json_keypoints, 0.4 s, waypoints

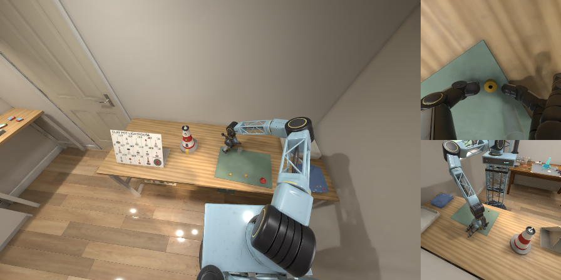R 762 57 25, -2 0 -100, 71 -71 -1, 40, tips 0 -33 158, 30 124 157, 0 31 160, -30 125 157. Camera 16 206 1086, 63 2 -78, 3 -100 0
{"arm": {"points": [763.5, 57.2, 145.3, 740.3, 78.7, 25.7, 782.8, 36.1, 25.0], "thumb": [0.0, -33.0, 158.3], "index": [30.3, 124.2, 157.2], "middle": [0.0, 30.5, 160.3], "ring": [-30.3, 124.8, 156.8]}}

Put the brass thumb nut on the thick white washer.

{"arm": {"points": [762.8, 56.8, 135.0, 740.2, 78.3, 15.3, 782.7, 35.7, 14.8], "thumb": [0.0, -32.9, 158.4], "index": [30.3, 124.3, 157.2], "middle": [0.0, 30.6, 160.2], "ring": [-30.3, 125.4, 156.0]}}
